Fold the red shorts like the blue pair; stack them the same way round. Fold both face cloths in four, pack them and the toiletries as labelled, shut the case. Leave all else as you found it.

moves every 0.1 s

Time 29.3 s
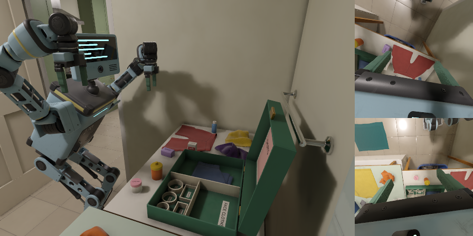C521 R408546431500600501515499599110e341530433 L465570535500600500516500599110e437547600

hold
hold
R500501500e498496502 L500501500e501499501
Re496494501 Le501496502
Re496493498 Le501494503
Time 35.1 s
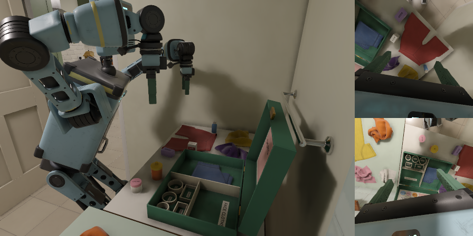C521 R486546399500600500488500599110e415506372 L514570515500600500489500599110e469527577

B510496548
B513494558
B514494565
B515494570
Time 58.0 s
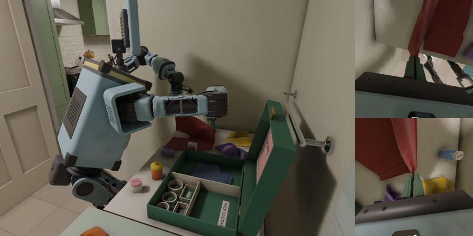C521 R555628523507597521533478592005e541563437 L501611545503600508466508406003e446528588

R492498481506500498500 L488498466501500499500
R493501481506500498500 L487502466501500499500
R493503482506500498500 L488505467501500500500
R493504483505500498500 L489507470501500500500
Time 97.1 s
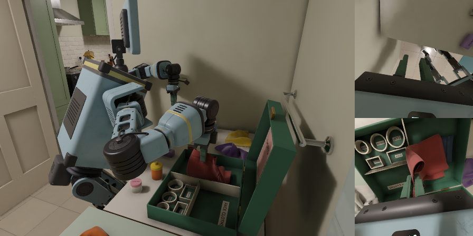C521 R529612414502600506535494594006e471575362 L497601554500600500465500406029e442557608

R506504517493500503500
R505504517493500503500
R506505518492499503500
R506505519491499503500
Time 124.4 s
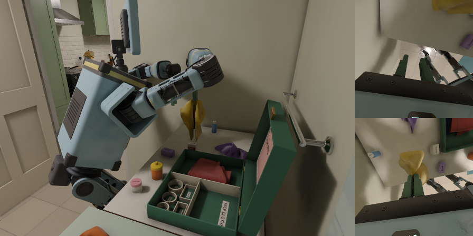C521 R527583514503600499466500406004e532531437 L497601554500600500465500406029e442557608

R494516490500500502500e502505489
R495521492501500503500e503509491
R496526496
R499529501498501502500
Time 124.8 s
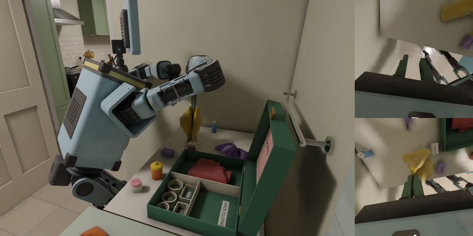C521 R525593511500600500466500406004e533535433 L497601554500600500465500406029e442557608

R501529507495500502500
R504531515494500502500
R507532520494500502500
R508533522494500502500
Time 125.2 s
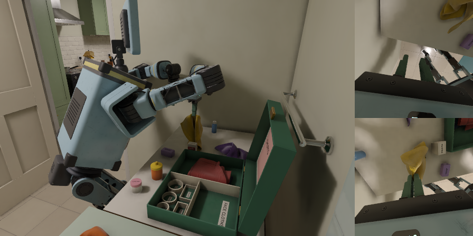C521 R527607518496599490466490406004e536540444 L497601554500600500465500406029e442557608

R508533523495500502500
R508534524494501502500
R508534524493501502500
R509534525493500503500e496519541
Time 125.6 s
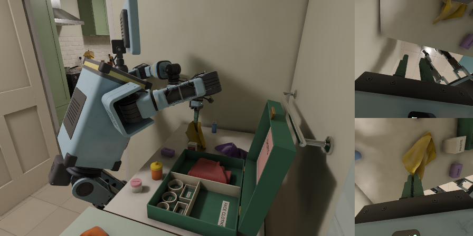C521 R530622529492598481466479408004e537548461 L497601554500600500465500406029e442557608

R510533526493499503500
R509531526493499502500
R508529525494500502500
R508526523494500501500
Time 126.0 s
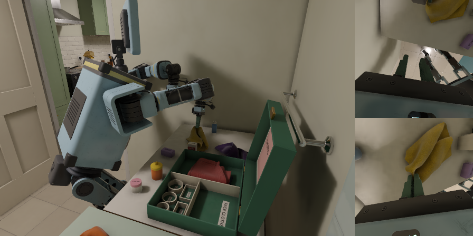C521 R534635540488595471467469411004e532559480 L497601554500600500465500406029e442557608

R508523521495500501500
R508521520495500501500
R508519519495500501500
R506515516496500501500
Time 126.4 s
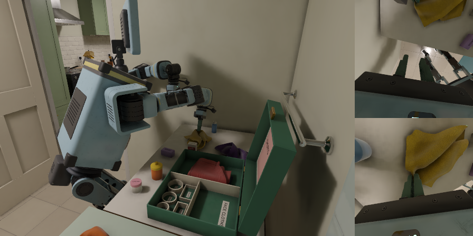C521 R537644548486592464468461413004e523570495 L497601554500600500465500406029e442557608

R505511513496500501500
R504509510497500501500
R502505506
hold
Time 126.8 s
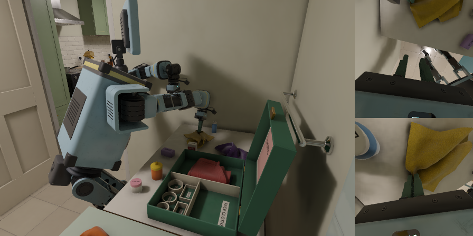C521 R538647552485591461469458415004e513579506 L497601554500600500465500406029e442557608

hold
R500500500499500500500
R500500500
hold
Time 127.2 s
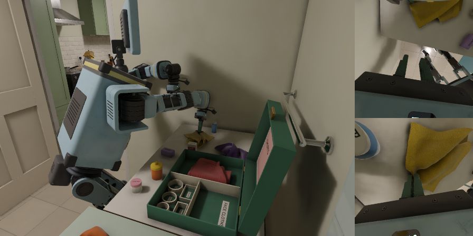C521 R538647552485590460469457415004e511580507 L497601554500600500465500406029e442557608

hold
hold
R500500500500500500520 L500500500500499500500
R500499500 L500500500500497500500
R501491501503500499500 L500501500500497500500
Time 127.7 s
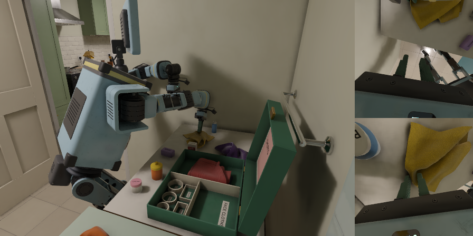C521 R538646552485591461469458415024e512580507 L497601554500600500468500405029e442557608

R501483503507500498500 L500501500500497500500
R502479503508500497500 L501501500500497500500
R501480502508500497500 L500502500500497500500
R501482502508500497500 L500503500500497500500
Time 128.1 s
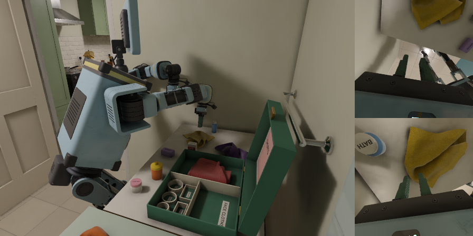C521 R539638553490595472467470410024e522568497 L497601554500600500472500404029e442557608

R501484501508501497500 L500503500500496500500
R504485497508505497503 L502507498500492500500
R507485491509510496504 L505514497500488500500
R509485484509512496500 L509522495500486500500
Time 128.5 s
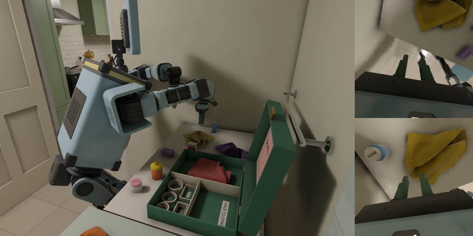C521 R541631551494599485457484411028e529560487 L498606553500600500486500401029e443558607

R511486478509511496500 L511527493500485500500
R512490477510511495500 L512529493500484500500
R513494478509512496500 L513528493500485500500
R513498479505512498503e508492471 L513526493500485500500
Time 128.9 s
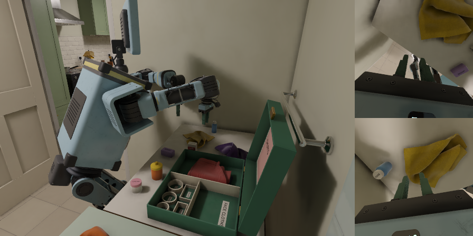C521 R547627541499600500441499419031e536554468 L504618550500600500509500400029e447564604

R512502481501511499500e504495481 L513525493500485500500
R512506483500511500500e503498486 L514523493500485500500
R512510483499511500500e504504487 L515523493500485500500
R513511483500511500500e504504488 L517521492500485499500
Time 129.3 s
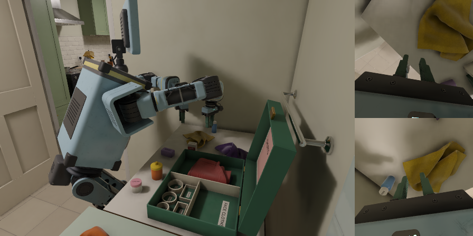C521 R552630533500600500429500430031e538553461 L510629547500600500532500405029e452570599

R512514485500511500500e504505490 L515521492500486499500
R508509491500507500500 L509512495500491500500
L503504498
hold
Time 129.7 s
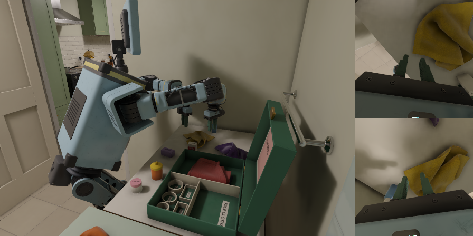C521 R555633530500600500423500436031e539554458 L514633545499600500542500409029e455573595

hold
R503509508500499500500 L500509499500499500500
R505518515500499500497 L501517498
R505521516500498500500 L501520498500498500500
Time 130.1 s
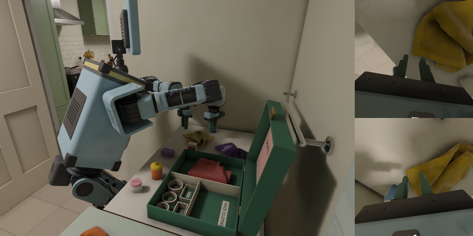C521 R556638534499600500424500435028e538557462 L514638545500600500543500410029e455575594

R505518514500498500500 L501518498
R503516510 L500517498500498499500
R502515506500499500500 L500515498500497499500
R501515502 L500515499
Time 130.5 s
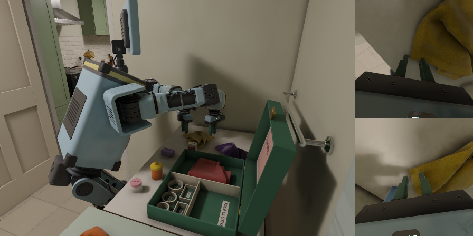C521 R557646538499600500425499433028e538563468 L514645544500600500547500412029e455579593

R500514501 L500514500
R500513500 L500513500
R500511500 L500511500
L500506500
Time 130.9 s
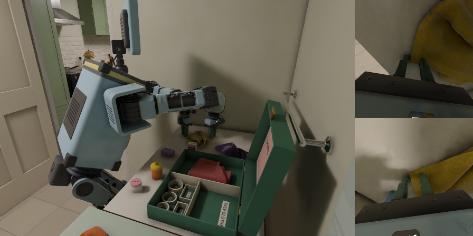C521 R557650538499600500425499433028e537566469 L514650544500600500547500412029e455583592

R500504499
hold
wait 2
R500504500500500499491 L500502500500500501490
hold
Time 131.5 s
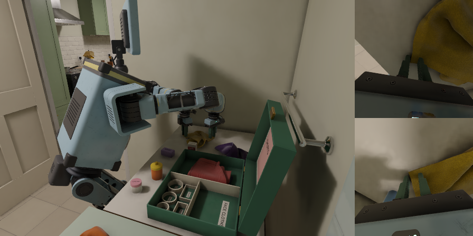C521 R557650538500600500425500433019e537566469 L514650544500600500547500412020e455583592

hold
L500501501500500500497
R501504499
hold
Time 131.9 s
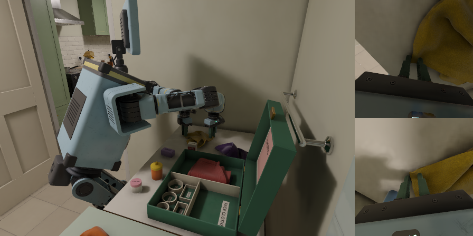C521 R557650538500600500425500433019e537566469 L514650544500600500547499412017e455583593

R501504499500500500490 L500502501501500501492
hold
hold
L500502501500500500500
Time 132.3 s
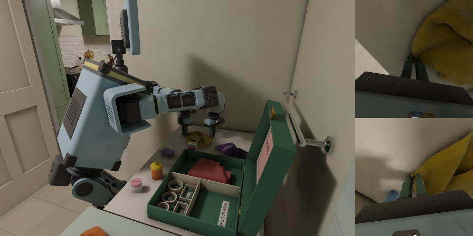C521 R557650538500600500425500433011e537566469 L514650544500600500547500412011e455583592

R500504499500500500495 L500502501500500500495
R500504499500500500495 L500502501500500500495
hold
hold
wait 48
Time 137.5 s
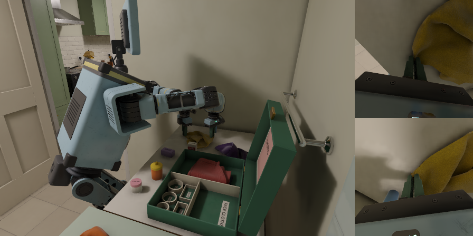C521 R557650538500600501425500434005e537566469 L514650544501600500547500412004e455583592

R500496497499496500500 L499494502500505501500
R500487495499493500500 L497485503500511501500
R499480494500493500500 L496479502500512500500
R498477494501493500500 L494477501500512500500e497484506
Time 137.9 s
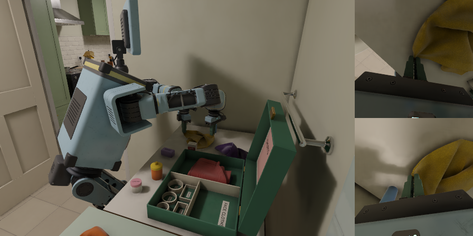C521 R557644536500600500432500427004e538563466 L512643544500600500534500406004e454579594

R497476493500492500500 L495476502500512500500e498482505
R497475492500492500500 L495476502500513500500
R497475490500492500500 L494475500500514500500
R497471488500491500500 L494471498500514500500
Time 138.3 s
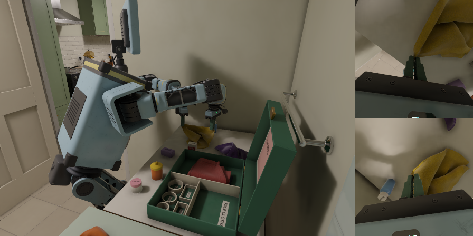C521 R556632532500600500441500419004e539556460 L510632545500600500514500401004e453572597

R495469487500491500500 L493469495500514500500
R495468485500492500500 L491468492500515501500
R495468484500492501500 L490467490500515501500
R494468483500491501500 L490467488500515500500
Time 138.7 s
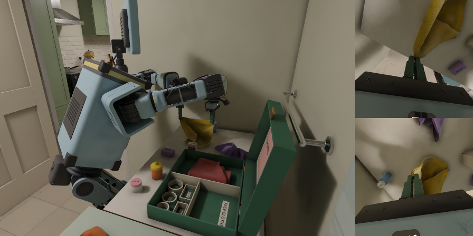C521 R554618526499600500452500412004e538549451 L506618541500600500491500400004e453565597

R494469483500491500500e497484481 L491469487501515500500
R494470483499492500500e495482482 L492471487500514500500
R494473483499494500500e496487483 L492473487500509500500
R494475483500497500500e496489482 L492475487500505501500
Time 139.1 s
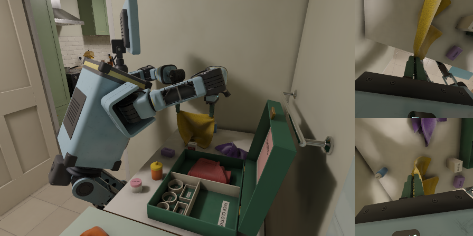C521 R551605518500600500462500408004e537543443 L502605536500600500474500403004e453558595

R493475483500498500500e496491481 L493475485500504501500
R493477482e496493482 L493477484500503500500
R494478482500499500500e495492482 L493477483500503500500
R493478482500498501500 L492478482500504500500
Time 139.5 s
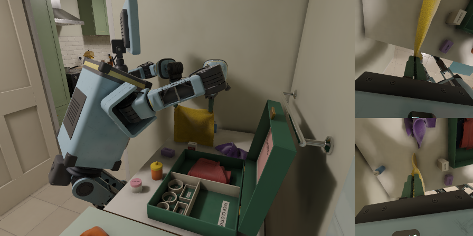C521 R548595510500600500464500407004e535539434 L499594528500600500469500405004e455552591

R493479482500498501500 L492479481500504500500
R494482483500498500500 L493482482500503500500
R496490489 L496489489
hold
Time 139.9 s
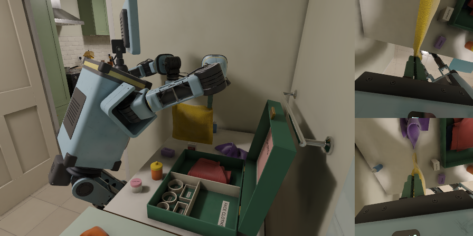C521 R546588504500600501466500406004e533537427 L497588522500600500466500406004e456547586

R500500500
hold
hold
R500500500
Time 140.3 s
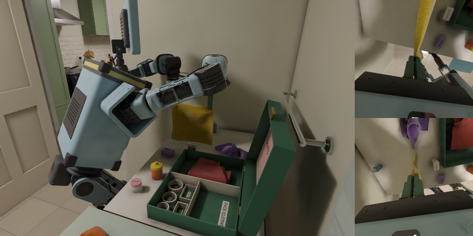C521 R546588504499600500466500406004e533537427 L497588522500600500466500406004e456547586

hold
L500500500
hold
hold
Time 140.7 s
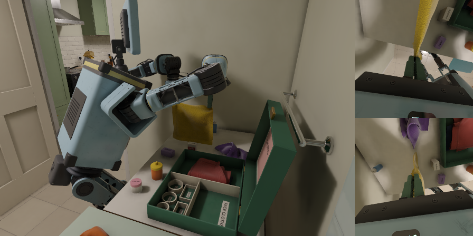C521 R546588504499600500466500406004e533537427 L497588522500600500466500406004e456547586

hold
hold
hold
hold
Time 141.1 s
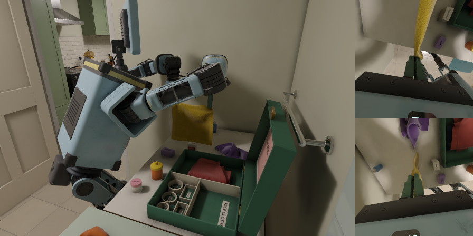C521 R546588504499600500466500406004e533537427 L497588522500600500466500406004e456547586

hold
hold
hold
hold
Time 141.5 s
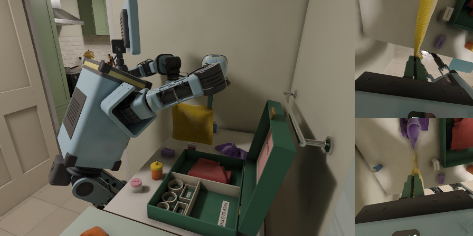C521 R546588504499600500466500406004e533537427 L497588522500600500466500406004e456547586

hold
hold
hold
hold
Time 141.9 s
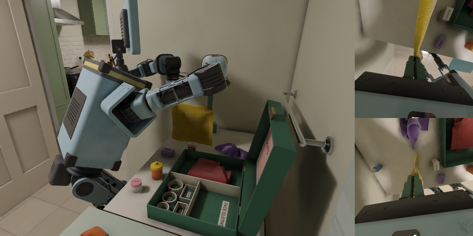C521 R546588504499600500466500406004e533537427 L497588522500600500466500406004e456547586

hold
hold
hold
hold
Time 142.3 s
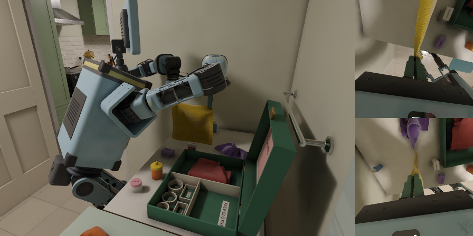C521 R546588504499600500466500406004e533537427 L497588522500600500466500406004e456547586

hold
hold
hold
hold
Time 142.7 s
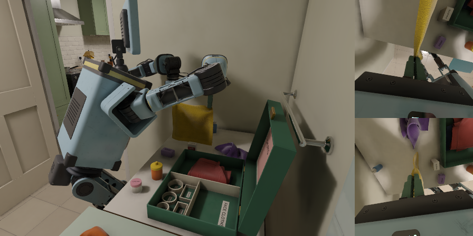C521 R546588504499600500466500406004e533537427 L497588522500600500466500406004e456547586

hold
hold
R500501500 L500501500
R500505500 L500505500
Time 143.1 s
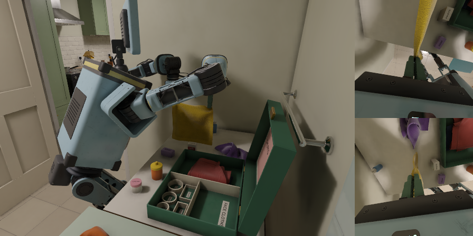C521 R546589504500600500466500406004e533537427 L497589522500600500466500406004e456547586

R500510500 L500510501
R501512501 L500512501
R501513502 L501513502
R502514505499500500500 L502514505499501500500
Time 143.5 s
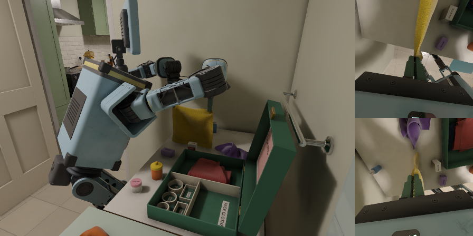C521 R547594505499600500465500406004e534539428 L497594523500600500466500406004e457550587

R503515509498500500500 L503515509498501501500
R505515515498500501500 L505516515498500501500
R507516519498500501500 L507516519498499501500
R508517520497500501500 L508516520498500501500
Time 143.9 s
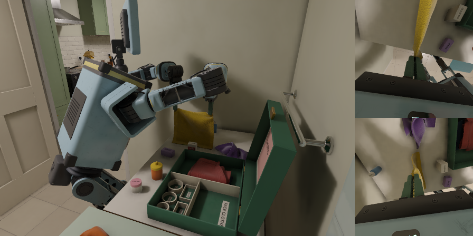C521 R549601512498600497465496406004e536541435 L500601530498600497466496406004e455555592

R508517521 L508517521498500500500
R509517522e502503526 L508518522499500500500
R509517522e502506525 L508518522
R508518522e502509525 L508517522
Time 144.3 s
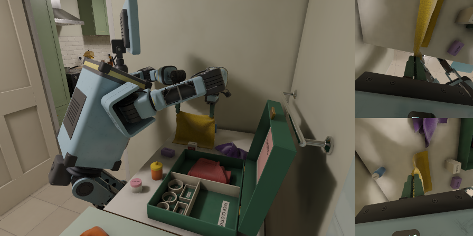C521 R552609521497600495465495406004e537543447 L503609539498600495466495406004e452561597

R509519522 L508518523
R509519521 L508519522
R507520519 L507520519
R506521516502500498500 L506521516502500499500
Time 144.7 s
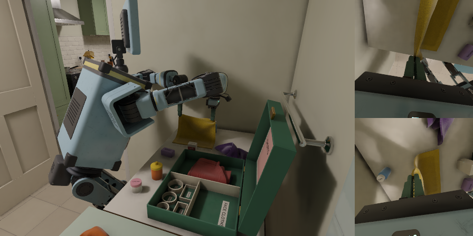C521 R556618530498600496466495406004e538549458 L506617548498600496466495406004e450566601

R505520512505500497500 L505520513505500498500
R503512506 L502513506
R501504501
L500500500
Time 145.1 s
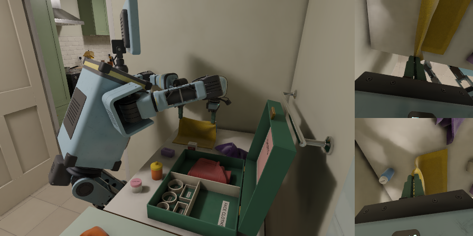C521 R557622533500600500466500406004e538552459 L507622551500600500466500406004e449568602

hold
hold
hold
hold
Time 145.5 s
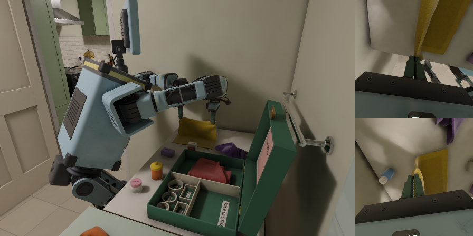C521 R557622533500600500466500406004e538552459 L507622551500600500466500406004e449568602

hold
hold
R501500493504500499500 L499500494504500498500
R502501486507500497500 L498501488508500497500
R501501482509500497500 L496501483509500497500
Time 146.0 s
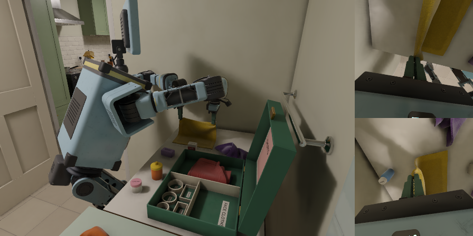C521 R557623529502600507466507406004e539551453 L507622547503600507466508406004e451567600

R499502483509500497500 L495502484509500497500
R497504484508500497500 L495504485508500497500
R494507483507500497500 L493507484507500498500
R493510482507500497500 L493511482507500498500
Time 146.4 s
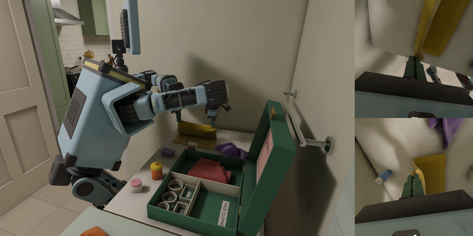C521 R555625522507598519466520408004e539552438 L504625540507598519466520408004e455565594

R493513481507500497500 L493513481507500497500
R494516481507500498500 L493515482507500497500
R493517482507500498500e496509474 L493517483507500498500
R493520482507500497500e495509473 L493520482507500498500
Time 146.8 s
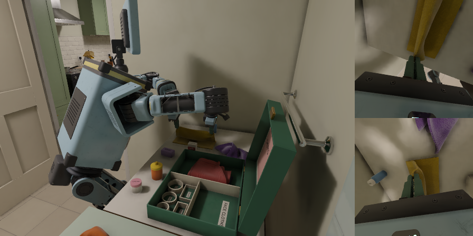C521 R552632514510595530468531411004e538556425 L501632532511595529467531411004e460566585

R493523482507500497500e495512473 L493523481508500497500
R493525483507501497500 L494525483508500497500e511508474
R495523486507501497500 L495523486507500498500
R497519491506500498500 L496519491505500498500
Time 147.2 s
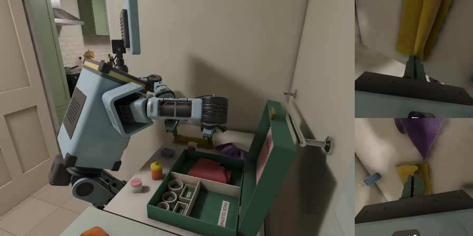C521 R550642507514591539469542415004e535562414 L499642525514591540469542415004e465570574

R498517494504500499500 L497517495504500499500
R499513497503500499500 L499513497503500499500
R499510498503500499500 L499510497503500499500
R499506498502500499500 L500505499
